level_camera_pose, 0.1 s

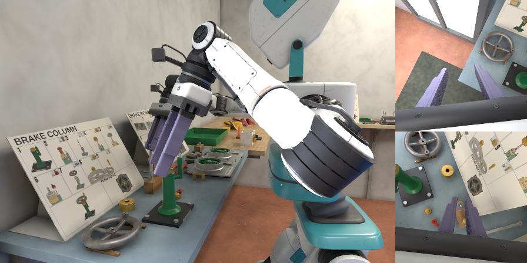R -172 229 956, -34 88 -34, -70 0 72, 18. L -77 159 518, -41 91 -11, -28 0 96, 60. Camera 1219, 0 18 98, 100 1 0
R457557489466588466430500572018 L481540379459591489472500596060

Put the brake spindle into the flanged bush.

R457557489466588466430500572000
